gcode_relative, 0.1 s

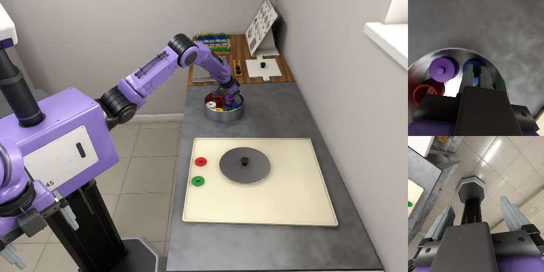R 401 -140 369, 0 0 -100, 0 -100 0, 94. L 116 849 64, 18 40 -90, 91 -40 0, 14. Base. Camera 840 -132 857, -54 54 -64, 74 67 -6

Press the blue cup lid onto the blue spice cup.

T2 G91 G1 X0.0 Y0.1 Z2.5 A-0.2 B0.1 C0.0 S29.0
